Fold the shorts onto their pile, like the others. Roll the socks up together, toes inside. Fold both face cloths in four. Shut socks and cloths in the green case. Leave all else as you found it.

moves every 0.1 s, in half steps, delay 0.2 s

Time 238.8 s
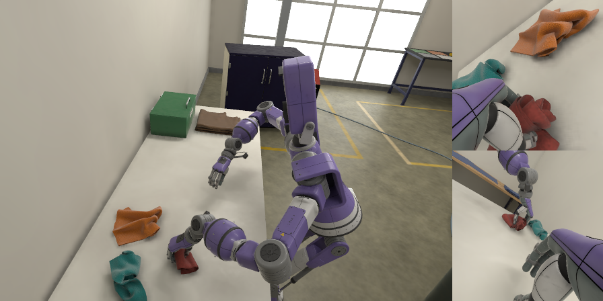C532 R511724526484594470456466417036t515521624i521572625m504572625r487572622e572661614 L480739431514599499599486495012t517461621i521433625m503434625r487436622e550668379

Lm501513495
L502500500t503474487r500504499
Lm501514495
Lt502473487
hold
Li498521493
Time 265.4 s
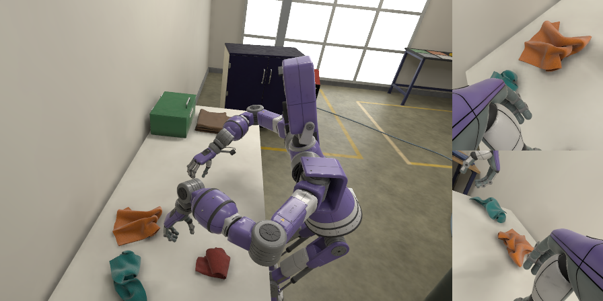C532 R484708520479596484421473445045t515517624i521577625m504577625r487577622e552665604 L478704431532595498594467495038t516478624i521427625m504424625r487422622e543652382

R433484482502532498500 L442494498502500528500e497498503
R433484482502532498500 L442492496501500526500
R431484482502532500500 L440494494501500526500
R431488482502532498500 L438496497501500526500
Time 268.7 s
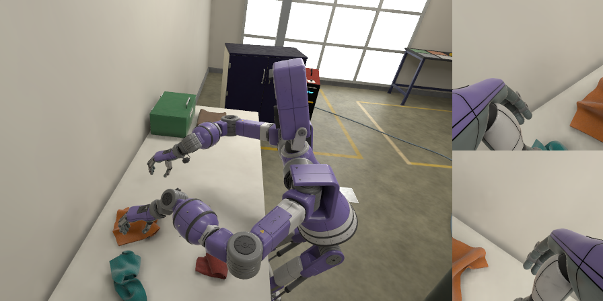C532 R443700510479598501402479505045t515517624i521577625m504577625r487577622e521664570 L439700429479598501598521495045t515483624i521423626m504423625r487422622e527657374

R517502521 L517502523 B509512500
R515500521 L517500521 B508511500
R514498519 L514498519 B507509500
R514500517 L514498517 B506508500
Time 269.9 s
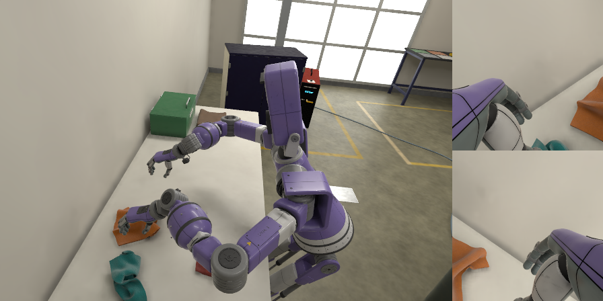C532 R443700509479598501402479505045t515517624i521577625m504577625r487577622e521664570 L439701428479598501598521495045t515483624i521423626m504423625r487422622e518658365

hold
R486510493500498498500t500503500i500498500m500498500r500498500 L491510506500502498500t500497500i500503500m500502500r500502500
R472524485499498496500t500506500i500496500m500495500r500495500 L483524516501504496500t500494500i500505500m500505500r500505500
R456538477497498495500i500496500m500495500r500495500 L472538524503506493500t500498500i500502500m500502500r500505500
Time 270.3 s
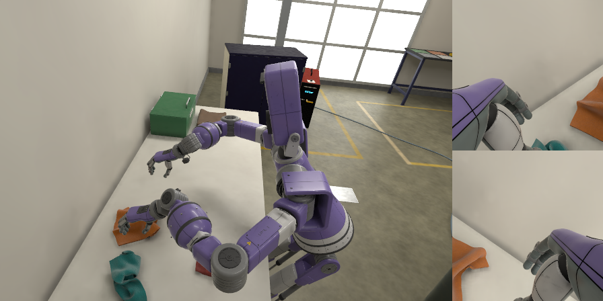C532 R443701509479598501402479505045t515517624i521577625m504577625r487577622e521664570 L439701428479598501598521495045t515483624i521423626m504423625r487423622e518658365

R447544470497496495500i500496500m500495500r500496500 L467544529503508493500t500491498i500505499m500502499
R440548468496496493500t500504499i500498500m500499500 L464548532503508493500t500499500i500502500m500502500
R440548468496496493500t501514497i500493499m500497499 L464548532503508493500t500494499i500505499m500502500
R440548466496494493500t500501500i500499500m500499500 L464550532502508491500t501485497i500509498m500505499
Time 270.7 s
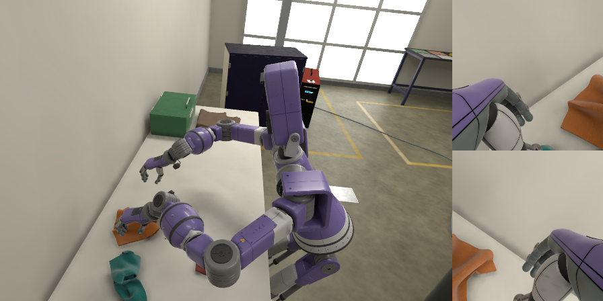C532 R432710503485599498401485502033t515523624i521572625m504571625r487572622e514668560 L432710434485599503598516490032t515476623i521429625m504428625r487428622e513662372

R440548468497494495500t501507499i500495499m500496499 L464548532502510491500t500502500i500499500m500500501
R440548468497496495500t499493502i500502501m500501501e469508431 L464548534503510493500i500495501e473512547
R442550467497496495500e469506423 L464548532503508493500t499510502
R447542470497496495500 L467542527503506495500m500499500
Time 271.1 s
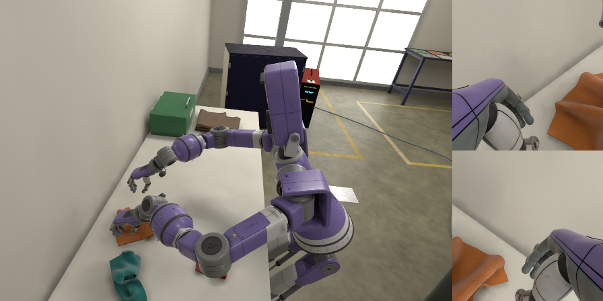C532 R421719497490599496401490499023t516530623i521567625m504568625r487571622e509671550 L426719440491599506598510484025t516471623i521433625m504430625r487428622e508665379

R454536475497496497500t500497500 L472536524503506495500
R463528481498498498500 L480528521501506496500
R475520487498500498500 L484518514
R486510493 L493510508
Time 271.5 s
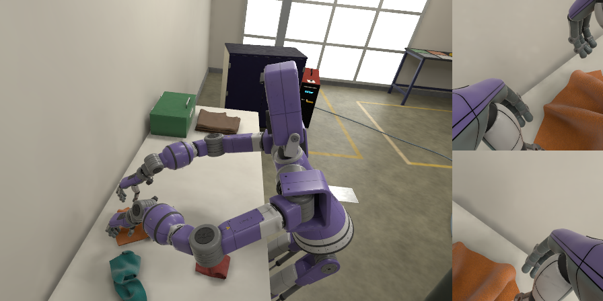C532 R410728491495600493400494497032t515523624i521570626m504571626r487571622e503672530 L419728447496600508598506479035t515478624i521429625m504428626r487428622e503668391

hold
hold
R500500500 L500500500
R500502500t500503500i500498500m500497500r500497500 L500502500
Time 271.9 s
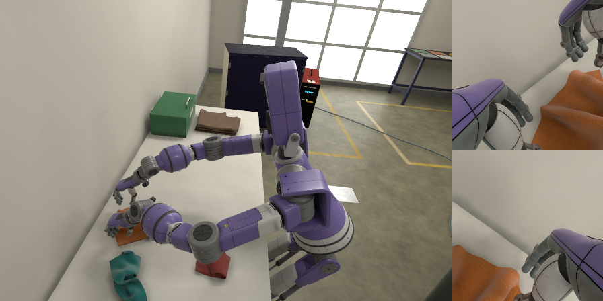C532 R409729490495600493400495497032t515523624i521570626m504571626r487571622e503672526 L418729448496600508598505478035t515478624i521429625m504428626r487428622e502669393

R502510502t501506499i500496499m500498499 L498508502
R505518503500502500500t500502500i500498500m500498500r500498500 L497518507
R505528505500506500500 L498528509
R503534505500508500500 L499534506
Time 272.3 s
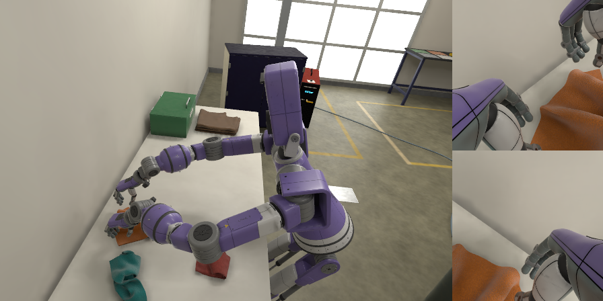C532 R409730490495600493400495497026t515527624i521567625m504568625r487569622e503672526 L418730448496600508598506479035t515478624i521429625m504428626r487428622e502669393

R502534502500506500500 L499534504
R502530500 L498530502
R500522500 L500522500
R500516502 L500516500
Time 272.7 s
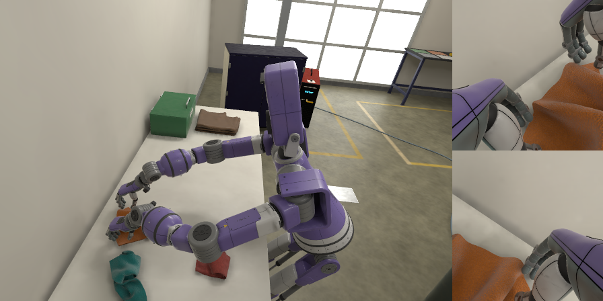C532 R410737491495600493400495501027t515526624i521568626m504568626r487569622e504675525 L418737449496600508598505478035t515478624i521429625m504428626r487428622e502673396

R500508500
hold
L500500500
hold
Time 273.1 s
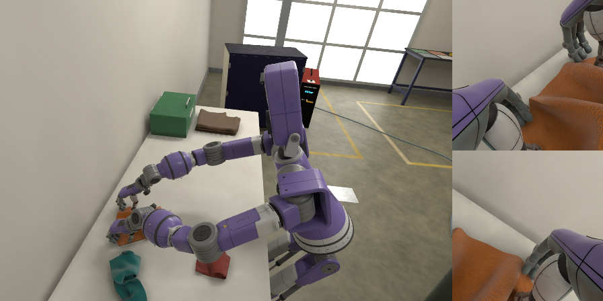C532 R410740491495600493400495501027t515526624i521568626m504568626r487569622e504677523 L417740449496600508598506479035t515478624i521429625m504428626r487428622e502675397

hold
R500504500 L500504500
R500506500 L500506500
R500508500 L500508500
R500508500 L500508500
R500510500
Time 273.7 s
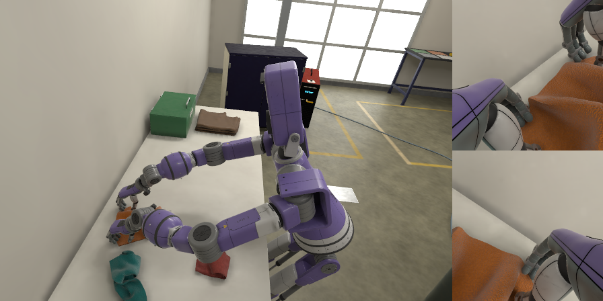C532 R410740491495600493400495501027t515526624i521568626m504568626r487569622e504677523 L417740449496600508598506479035t515478624i521429625m504428626r487428622e502675398

hold
R500508500 L498508500m500501499
Rm500500499
Rt501499500
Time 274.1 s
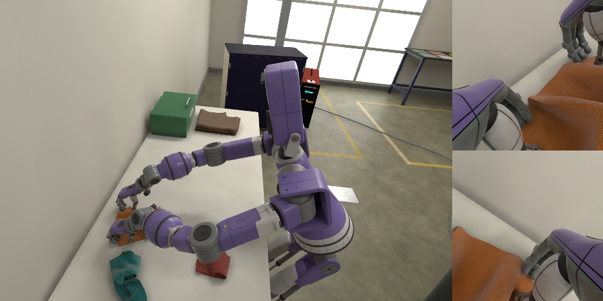C532 R410741491495600493400495501027t514526624i521568626m504568626r487569622e504677522 L418741449496600508598506479034t515478624i521429625m504428626r487428622e502675398

L500508500
hold
Rt502499501 Lt501499500
Lt502499501m500499501
hold
Rt501501501i500496500m500498501r500497500 Lt501498500i500502500m500502500r500503500
Rt501505500i500494500m500496501r500495500 Lt501494500i500504500m500505500r500505500
Ri500494500m500495500r500495500 Li500504500m500505500r500505500
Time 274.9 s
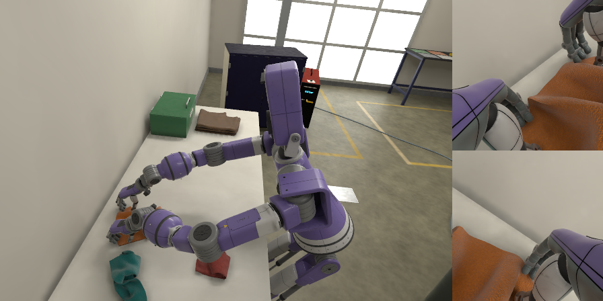C532 R410740491495600493400495501026t515527624i521567626m504568625r487568622e504677522 L418740449496600508598505479034t514478625i521429625m504428625r487428622e502675398

Rt500506500i500494500m500494500r500495500 Li500504500m500505500r500505500
Rt500505500i500494500m500494500r500495500 Lt500495500i500504500m500505500r500505500
Rt500505500i500493500m500495500r500495500 Lt500495500i500505500m500505500r500505500
R498510502t500506500i500493500m500494500r500495500 Lt500495500i500505500m500505500r500505500
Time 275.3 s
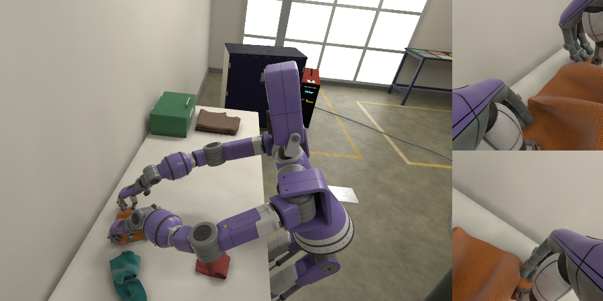C532 R410740490495600493400495501014t515531625i521560626m504562626r487562622e504677522 L418740450496600508598505479024t515473625i521434625m504435625r487434622e502675398

Rt500506500i500492499m500494500r500495500 Lt500494500i500505500m500505500r500505500
Rt500506499i500492498m500494499r500495500 Lt500494500i500505500m500505500r500505500
Rt500507499i500493498m500494499r500495500 Lt500494500i500505500m500505500r500505500
Rt500507500m500494500r500494500 Lt500494500i500505500m500505500r500505500
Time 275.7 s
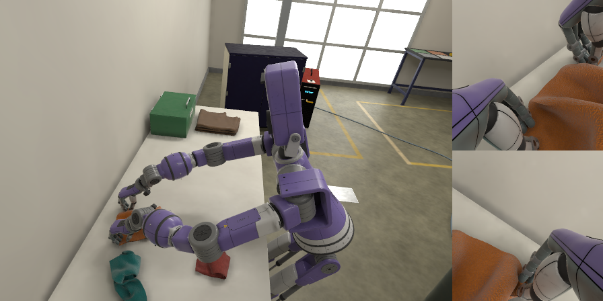C532 R410740490494600493400495501002t515536625i521552626m504555626r487555622e504677522 L418740450496600508598506479012t515467625i521440625m504441625r487441622e502675398

Rt500502500m500495500r500494500 Lt500494500i500505500m500505500r500505500
Rt500509497i499496499m500498499 Lt500493500i500506500m500505500r500506500
R500510502t502523490i498488495m501494496 Lt500492499i500506499m500506499r500506500
Rt504535482i497481490m501491494 Li500507499m500506500r500505500
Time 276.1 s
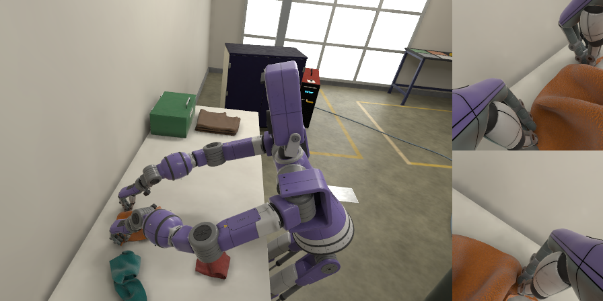C532 R410740490494600493400494501000t515539626i521548625m504549626r487548622e504677522 L418740450496600508597506479000t515461625i521446626m504446626r487447622e502675398

R498508502t506537480i497479489m501490494 L500510498t500491497m500502499
Rt507534481 Lt501478491i499512495m500505497
L500508498500500498500t503465483i498520491m501509495
R500508500m502492496 L500508498t505463480i497522489m501510495
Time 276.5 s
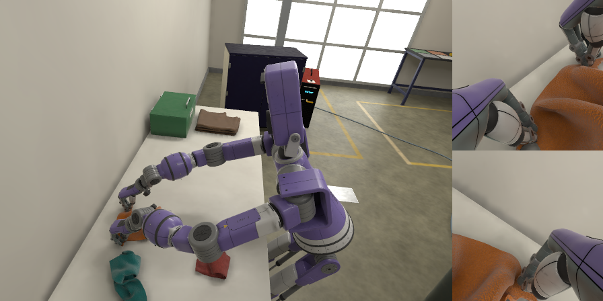C532 R409741490494600493400495501000t513546623i522548625m503547624r487547622e504677522 L417741450496600508597506478000t516458625i521449626m504450625r487453622e502675398

Lt506466481i497523489
Lm501508495
R500510500 L500508500
hold
